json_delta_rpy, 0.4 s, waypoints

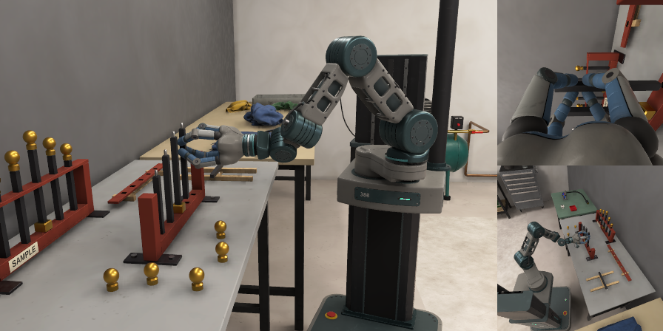R 454 -442 197, 27 -96 -2, 68 20 -70, 17, tips 0 -19 155, 19 0 156, 0 18 156, -18 0 156. Base. Camera 1462 195 452, -88 -40 -26, -40 91 -3

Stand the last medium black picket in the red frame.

{"arm": {"position": {"x": 0.3, "y": -0.2, "z": -10.1}, "rotation": {"roll": 0.0, "pitch": 0.0, "yaw": 0.5}, "grip": 0.02, "thumb": {"thumb_x": 0.0, "thumb_y": 22.1, "thumb_z": -13.0}, "index": {"index_x": -39.0, "index_y": 2.0, "index_z": -29.0}, "middle": {"middle_x": 2.0, "middle_y": -39.0, "middle_z": -31.0}, "ring": {"ring_x": 36.0, "ring_y": 2.0, "ring_z": -27.0}}, "base": {"forward": -0.1, "left": 0.0, "turn_left": 0.0}}
